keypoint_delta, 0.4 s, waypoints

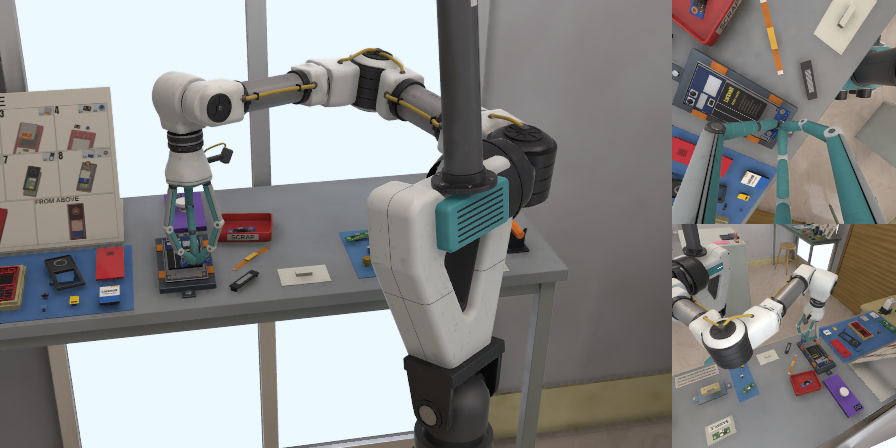R -243 843 1480, 3 100 -9, 21 -9 -97, 5, tips 0 -18 198, 4 0 199, -4 0 199. Base. Camera 901, 0 46 89, 100 0 0

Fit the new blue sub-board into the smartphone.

R484514498496501505498500493t500506498i486494494m514494494 B500500500
